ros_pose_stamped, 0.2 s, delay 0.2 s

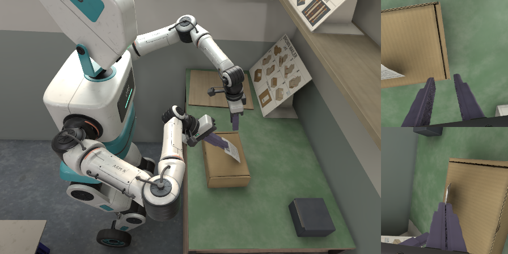R 515 -60 162, 76 11 -64, -63 -8 -77, 0. L 569 76 143, 21 3 -98, -14 99 0, 35. Base. Camera 372 -629 897, 1 66 -75, 100 6 6
right_pose: {position: {x: 0.5154, y: -0.0598, z: 0.1623}, orientation: {x: -0.681, y: 0.596, z: -0.278, w: 0.322}}
right_gripper: {position: 0.0002}
left_pose: {position: {x: 0.5693, y: 0.0763, z: 0.1429}, orientation: {x: -0.067, y: 0.992, z: 0.009, w: 0.107}}
left_gripper: {position: 0.0349}
base: {forward: 0.0000, left: 0.0000, turn_left: 0.000}

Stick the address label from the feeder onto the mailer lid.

right_pose: {position: {x: 0.4903, y: -0.0635, z: 0.1139}, orientation: {x: -0.682, y: 0.596, z: -0.277, w: 0.322}}
right_gripper: {position: 0.0000}
left_pose: {position: {x: 0.5754, y: -0.0019, z: 0.1354}, orientation: {x: -0.067, y: 0.992, z: 0.009, w: 0.107}}
base: {forward: 0.0001, left: 0.0000, turn_left: 0.000}
